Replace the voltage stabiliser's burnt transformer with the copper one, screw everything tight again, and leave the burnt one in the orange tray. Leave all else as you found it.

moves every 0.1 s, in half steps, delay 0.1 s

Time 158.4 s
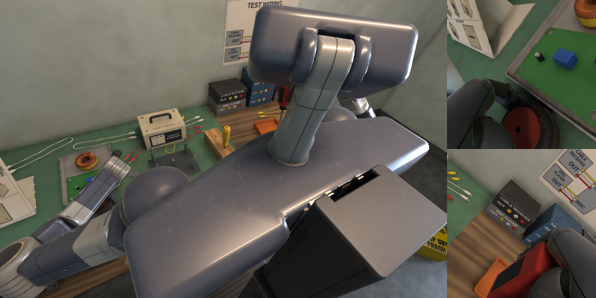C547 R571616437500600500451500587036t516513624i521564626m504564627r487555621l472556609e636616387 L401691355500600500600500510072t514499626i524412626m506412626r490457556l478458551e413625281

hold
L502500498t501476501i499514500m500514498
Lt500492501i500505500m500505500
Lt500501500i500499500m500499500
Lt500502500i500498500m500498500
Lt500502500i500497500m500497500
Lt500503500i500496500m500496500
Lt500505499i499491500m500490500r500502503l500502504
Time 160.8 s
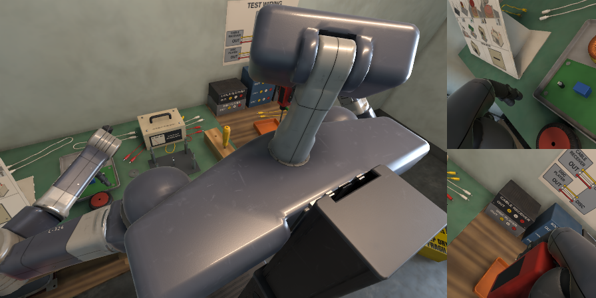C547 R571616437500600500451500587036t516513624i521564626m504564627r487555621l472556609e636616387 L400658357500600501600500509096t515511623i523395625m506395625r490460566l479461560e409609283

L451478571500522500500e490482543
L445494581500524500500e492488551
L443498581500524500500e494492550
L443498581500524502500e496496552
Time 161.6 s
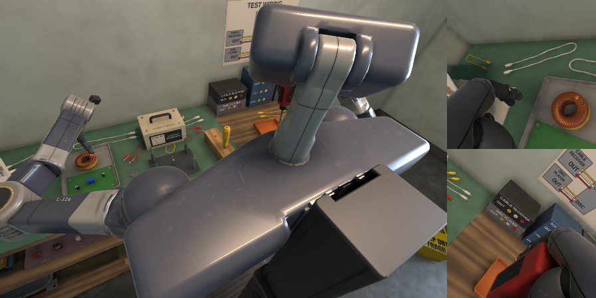C547 R571616437500600500451500587036t517513624i521564626m504564626r487554621l472556609e636616387 L378654391501600499597499474096t515511623i523395625m506395625r490460566l479461560e407605306

L471558540502510502500
L484560520500506502500
L493550504
L500530498
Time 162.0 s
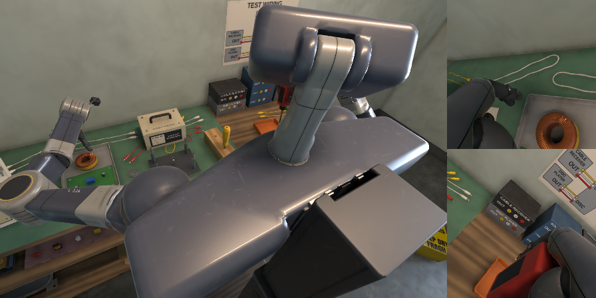C547 R571616437500600500451500587036t517513624i521564626m504564626r487554621l472556609e636616387 L372664399501600499594499467096t515511623i523395625m506395625r490460566l479461560e409611311

hold
hold
hold
L493522504
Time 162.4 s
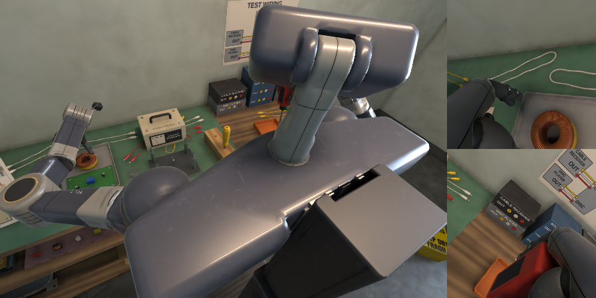C547 R571616437500600500451500587036t517513624i521564626m504564626r487554621l472556609e636616387 L372667399500600500594500467096t515511623i523395625m506395625r490460566l479461560e409612311

L486546509e508518519
L486558511e510522520
L487556509502500502500e510524518
L495556503
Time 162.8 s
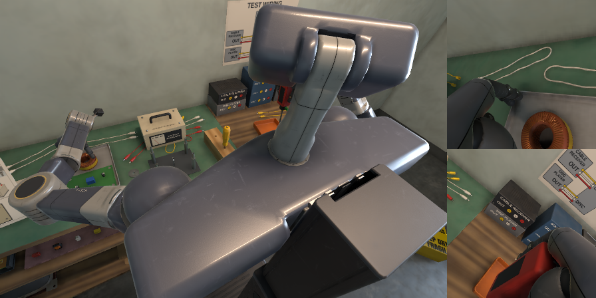C547 R571616437500600500451500587036t517513624i521564626m504564626r487554621l472556609e636616387 L369677401500600500594500467096t515511623i523395625m506395625r490460566l479461560e410615314

L500554498
Rt502536491 L502546498
L500536498
L500520498
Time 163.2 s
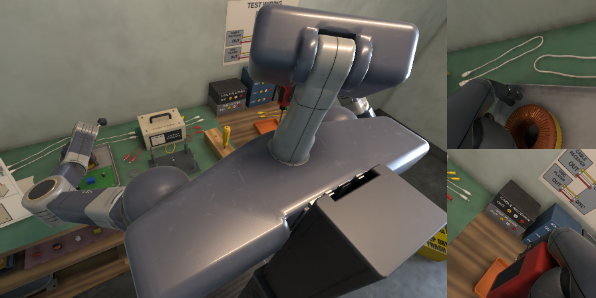C547 R571616437500600500451500587036t517513624i521564626m504564626r487554621l472556609e636616387 L369689402500600500594500467096t515511623i523395625m506395625r490460566l479461560e413622317

hold
hold
hold
Lt500496501i500507501m500506500
hold
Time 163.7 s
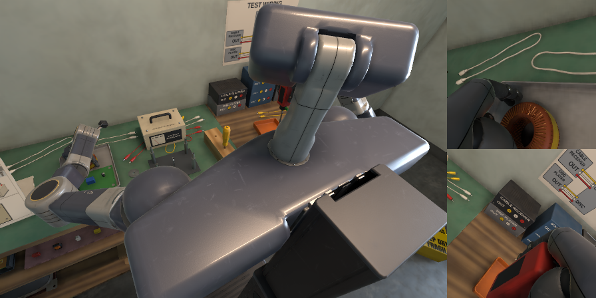C547 R571616437500600500451500587036t517513624i521564626m504564626r487554621l472556609e636616387 L369690402500600500594500467096t515510624i523397625m506396625r490460566l479461560e413623317

Lt500494500i500506500m500506500
Lt500495500i500504500m500506500
Lt500495500i500504500m500506500
Lt499494500i500505500m500506500
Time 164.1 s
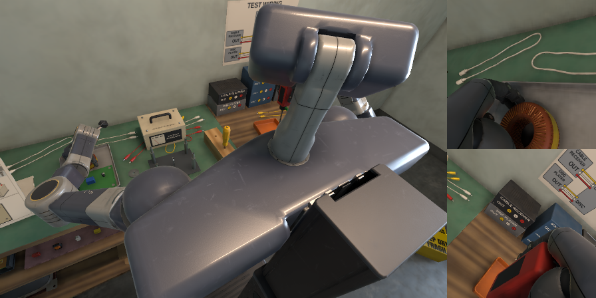C547 R571616437500600500451500587036t517513624i521564626m504564626r487554621l472556609e636616387 L369690402500600500594500467084t515504624i523404625m506404625r490460566l479461560e413623317

Lt500494500i500504500m500505500
Lt499500500i500504500m500505500
Lt500501500i500504500m500505500
Li500504500m500505500
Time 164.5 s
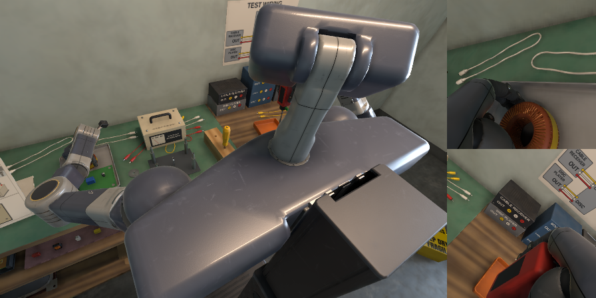C547 R571616437500600500451500587036t517513624i521564626m504564626r487554621l472556609e636616387 L369690402500600500594501467077t515502624i523410625m506410625r490460566l479461560e413623317

Li500504500m500499500
Lt500491501i500502500m500503500
Lt501476501i500509500m500510499r500500498l500500498
Lt502463498i499516500m500517498r500500497
Rt501536491 Lt502461496i499518499m500518497r500500497l501500497
Lt502461496i499519499m500519497r500500497l501499497
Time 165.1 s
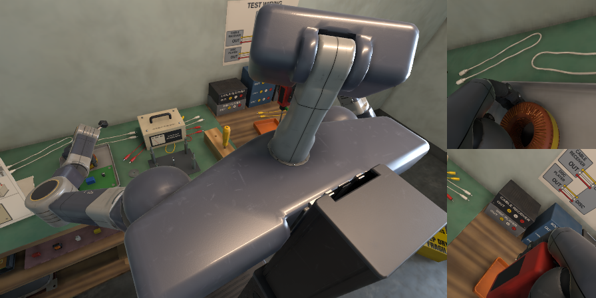C547 R571616437500600500451500587036t517513624i521564626m504564626r487554621l472556609e636616387 L369690402500600500594500467073t515500625i524412625m506412625r490460564l479461558e413623317

Lr500500497
Lr500500497l500500498
Lr500500497l500500498
L500484498
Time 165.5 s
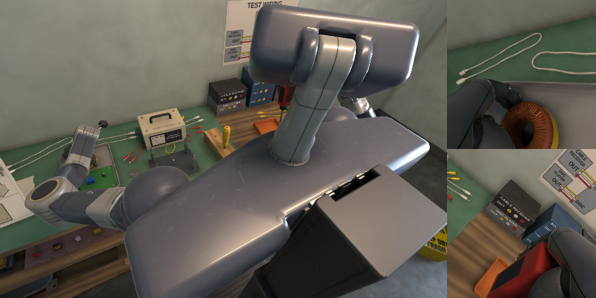C547 R571616437500600500451500587036t516513624i521564626m504564627r487554621l472556609e636616387 L369690402500600500594500467072t515499625i524412626m507412625r490460560l479461555e413623317

L500456498r500499497l500499498e490476502
L500424500e487462496
L502400498e487456495
L501392496i498519498m499519496r499499499l500499499e487452496
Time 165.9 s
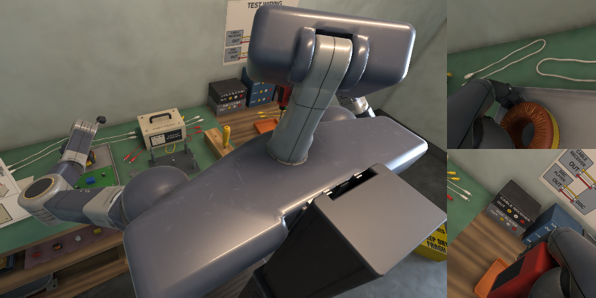C547 R571616438500600499451501587036t516513624i521564626m504564627r487554621l472556609e636616387 L368682402500600500594500467072t515499625i524412626m507412625r491459557l479460553e411618316

L501388496e489452498
L506388499e492448502
L516390499t503462496r500498499l500499499e495450503
L543410500500508500500e495460497
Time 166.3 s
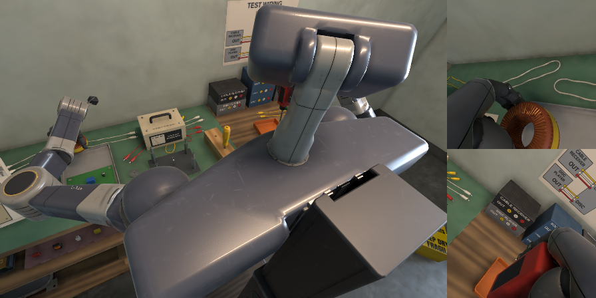C547 R571616437500600500451500587036t516513624i521564626m504564627r487554621l472556609e636616387 L369659402500600501594501467072t515499625i524412625m506412625r490459557l478459552e409608314

L578444501500520500500e495474487
L600474500500526500500e496494482
L606488501500526500500e498498490
L609494503500526498500e499500496
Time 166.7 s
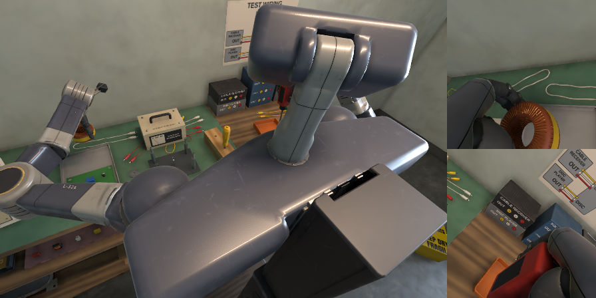C547 R571616437500600500451500587036t516513624i521564626m504564627r487554621l472556609e636616387 L384647402499600501590501456072t516499625i524412625m506412625r490457556l478458551e408602310

L609494503500528498500e500500500
L608496501500528498500e501504506
L608496501500526498500e503504516
L609496503500526500500e505502524
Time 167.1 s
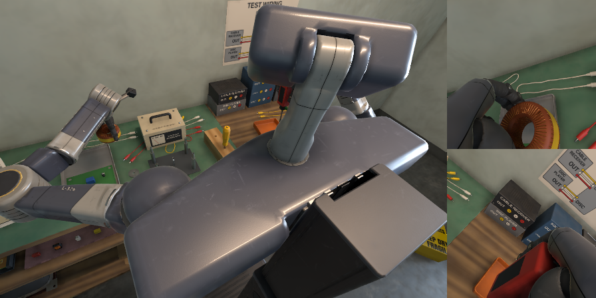C547 R571616437500600500451500587036t516513624i521564626m504564627r487554621l472556609e636616387 L407647403499600500579501438072t516499625i524412625m506413625r490457556l478458551e408603309

L609494503500526500500e506500529
L608496501500526498500t501462496e506500531
L608496501500526498500e507498535
L608494501500526500500e511494545
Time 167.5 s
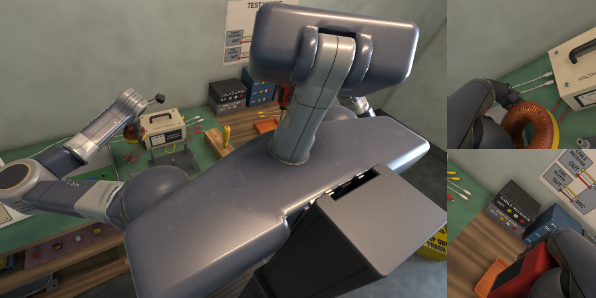C547 R571617437500600500451500587036t516513624i521564626m504564627r487554621l472556609e636616387 L431647404500600500565501424072t516499625i524412625m506413625r490457556l478458551e409603315

L608494501500526500500e514498548
L598508501500524498500e515504546
L580534500500520498500e516516540
L551552498500514500500e513528526
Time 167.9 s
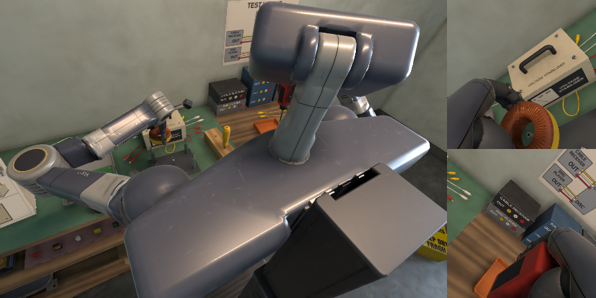C547 R571617437500600500451500587036t516513624i521564626m504564627r487554621l472556609e636616387 L457649404500600500547500412072t516499625i524412625m506413625r490457556l478458551e413604327

L522550498e508528511
L504536497e502520500
hold
L499498496
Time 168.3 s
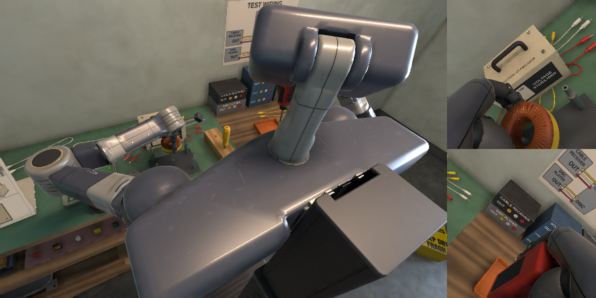C547 R571616438500600500451500587036t516513624i521564626m504564627r487554621l472556609e636616387 L462659405500600500543500410072t516499625i524412625m506412625r490457556l478458551e414608328

Lt500462496i498519499
hold
L499512496
L498546498
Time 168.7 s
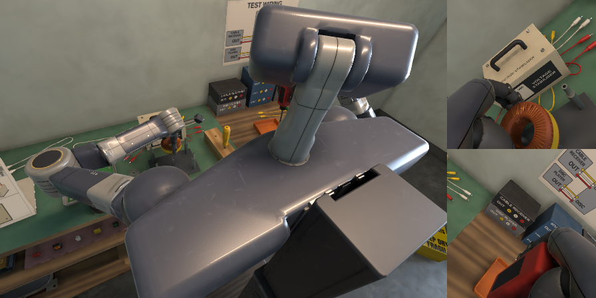C547 R571616437500600500451500587036t516513624i521564626m504564627r487554621l472556609e636616387 L462659405500600500544500410072t515499625i523412625m506412625r490457556l478458551e414609328

L498574498500500498500e507540496
L499586496e509546494
L499580496e509542494
L499566496e510532498
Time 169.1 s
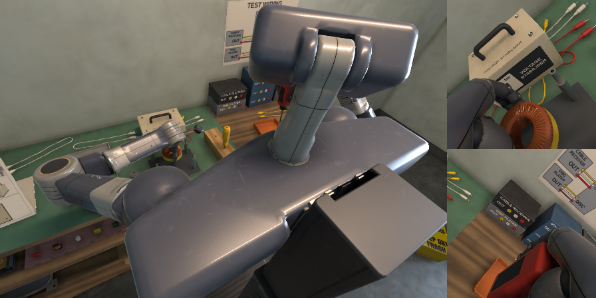C547 R571616438500600500451500587036t516513624i521564626m504564627r487554621l472556609e636616387 L461675405500600500543500410072t514499625i523412626m506412625r490457556l478458551e415617327

L500546498e508524500
L502532498e506516501
L501518496
L501504496
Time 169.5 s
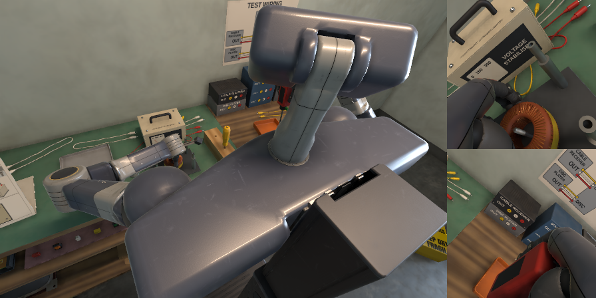C547 R571616438500600500451500587036t516513624i521564626m504564627r487554621l472556609e636616387 L461688405500600500544500410072t514499625i523412626m506412625r490457556l478458551e416623326

hold
hold
L500498498t501481500i499510500m501510499
Lt501500500i500500501m500501500
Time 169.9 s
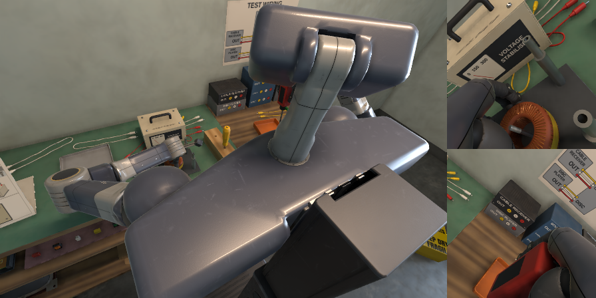C547 R571616437500600500451500587036t516513624i521564626m504564627r487554621l472556609e636616387 L461689405500600500544500410072t514499625i523412625m506412625r490457556l478458551e417624326

Lt500501500i500498500m500499500
Lt500502500i500497500m500497500
Lt500503501i500497500m500496500
Lt500507500i500491500m500489500r500501502l500501501
Lt500505500m500491500r500503503l501502505
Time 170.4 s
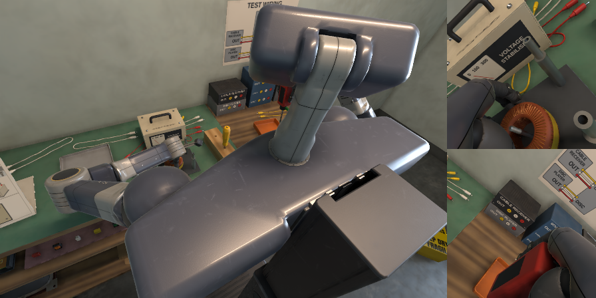C547 R571616437500600500451500587036t516513624i521564626m504564627r487554621l472556609e636616387 L462688405500600500543500410082t514504625i523407626m506408626r490457556l478458551e417624326

Lr500501505l500501503
Lr500501503l501501505
Li500499500r500500502l501501504
Lt500499500r500499504
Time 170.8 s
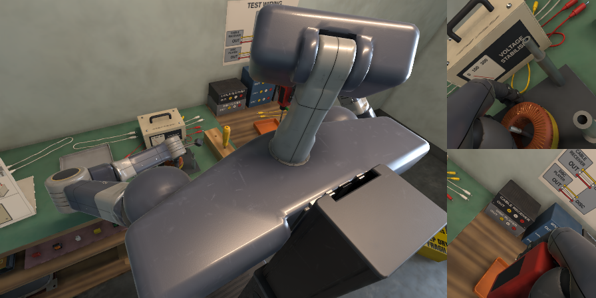C547 R571616437500600500451500587036t516513624i521564626m504564627r487554621l472556609e636616387 L462688405500600500543500410092t514508624i524400626m506400625r490459561l478460556e417624326

Lr500499504l500501502
Lr500500502l500500502
L500482498r500501501l500500501
Rt503536491 L500452498r500501501
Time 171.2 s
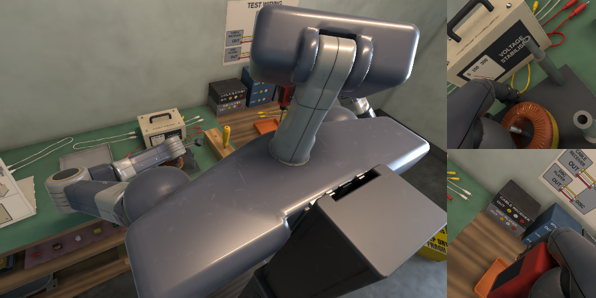C547 R571616437500600500451500587036t516513624i521564626m504564627r487554621l472556609e636616387 L461689405500600500544500410092t515507624i524400626m506400625r490458564l479461559e417624326

L499430496e491464506
L499420496r500501501e489456506
L500424498e491458506
L500438498r500500501
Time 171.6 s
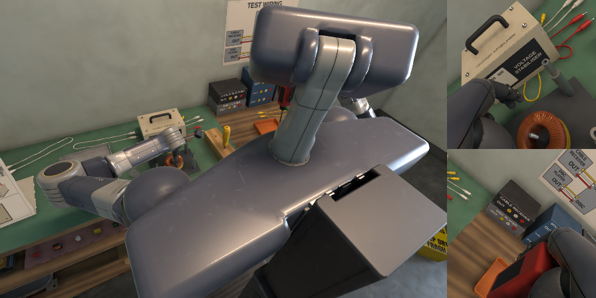C547 R571616437500600500451500587036t516513624i521564626m504564626r487554621l472556609e636616387 L461675405500600500544500410092t515507624i524400626m506400625r490460565l479461559e415617327

L500460498
L500482498
hold
hold
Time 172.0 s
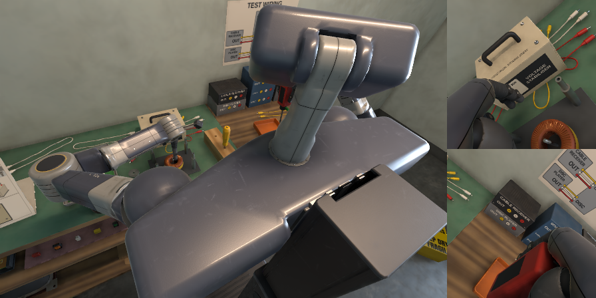C547 R571616437500600500451500587036t516513624i521564626m504564626r487554621l472556609e636616387 L461666405500600500543500410092t515507624i524400626m506400625r490460566l479461559e414612327

L499500496
hold
Lm500501500
Lt501501500i498499500m499514499
Lt501503499i495497499m499542483
Lt501505499i493496498m500552460
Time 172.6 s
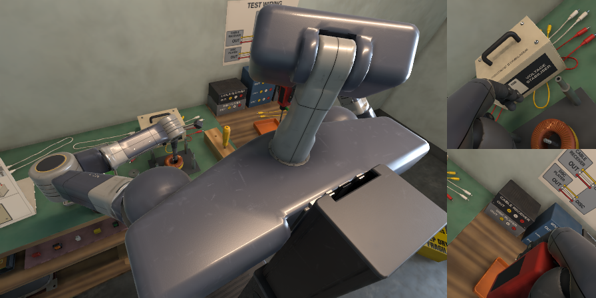C547 R571616437500600500451500587036t516513624i521564626m504564626r487554621l472556609e636616387 L461666405500600500544500410084t515508624i521398625m505420622r490460566l479461559e414612327

Lt500505499i494496498m501536455
Lm501514468
hold
Lm500501495
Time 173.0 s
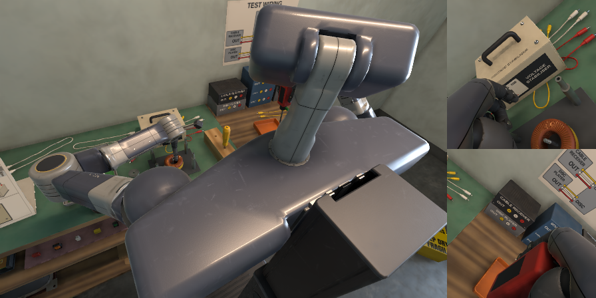C547 R571616437500600500451500587036t516513624i521564626m504564626r487554621l472556609e636616387 L461666405500600500544500410072t515512623i516394624m506456577r490460566l479461559e414612327

hold
hold
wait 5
L497464495t500488502i500514502
L489432488500496500500t500483502i500518502
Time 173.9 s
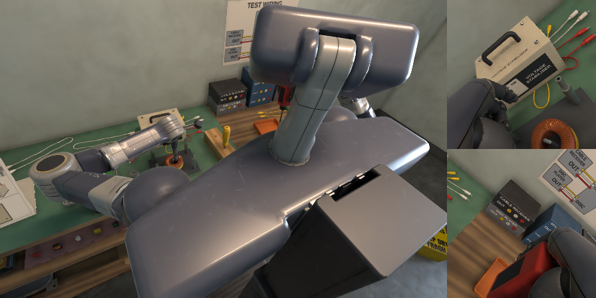C547 R571616437500600500451500587036t516513624i521564626m504564626r487554621l472556609e636616387 L461665404500600500544500410071t515512623i515395624m506457574r490460566l479461559e414612327

L467436466500478500500t500485501i500516501e485464478
L441456442500462500500t500490500i500505500e481472459
L426478427500452500500t500498499i500504500e480492443
L423494422500448500500t500499500i500501500e484500440
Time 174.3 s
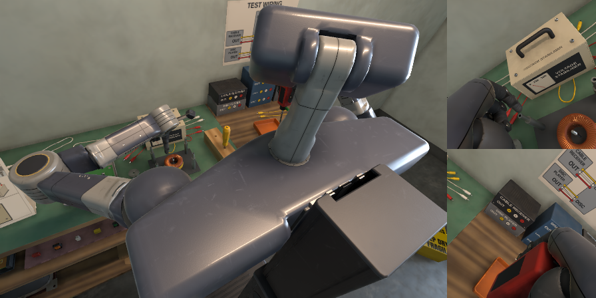C547 R571616437500600500451500587036t516513624i521564626m504564626r487554621l472556609e636616387 L450653394500600500564500423044t515493625i515413625m506457574r490460566l479461559e410606318

L421500422500448500500t500490500i500511500m500500499r500500499l500500499e485502434
L421500422498450500500t500497500i500502500m501500500r499500500l501500500e489504433
L421500422498450500500t500490499i500510499m500500499r500500499l500500499e492504432
L421500422500448500500t500503500i500496500m500500501r500500501l500500501e496504431
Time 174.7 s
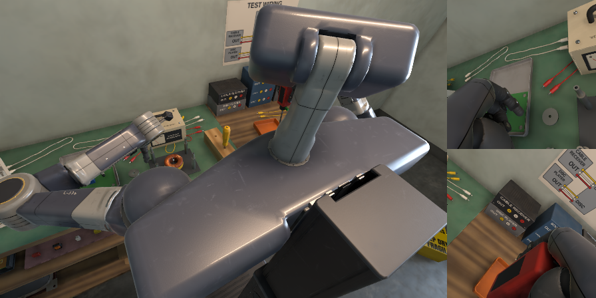C547 R571616437500600500451500587036t516513624i521564626m504564626r487554621l472556609e636616387 L435653379500600500586500449036t515488625i515419626m506457574r490460566l479461559e408606307

L423500422500448500500e499484435
L423502422498450500500e501472436
L421506424498448500500e504466440
L426516427498448500500r500500499e506470450
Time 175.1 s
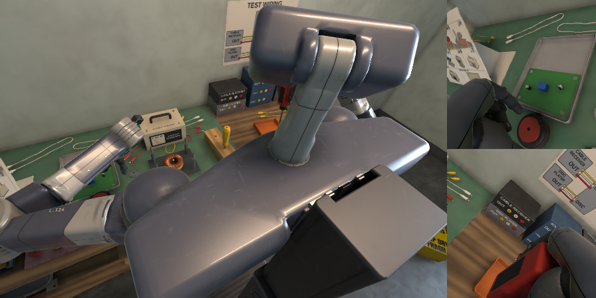C547 R571616437500600500451500587036t516513624i521564626m504564626r487554621l472556609e636616387 L416654361501600500600499491040t515491625i515416626m506457574r490460567l478461560e407602288

L444542444500462502500e506494460
L464566464500480500500e507524474
L482566481500492500500e504530489
L496554493
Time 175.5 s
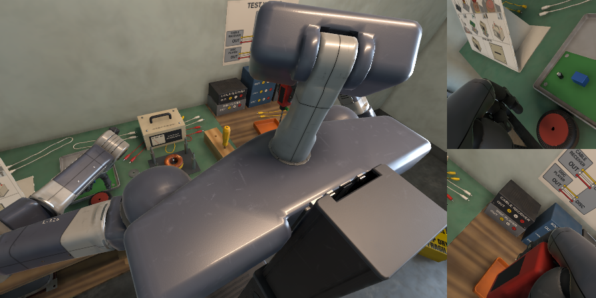C547 R571616437500600500451500587036t516513624i521564626m504564626r487554621l472556609e636616387 L407664353501600500599499510040t515491625i515416626m506457574r490460566l478461560e409603282

L502530498
hold
hold
hold
L487520505
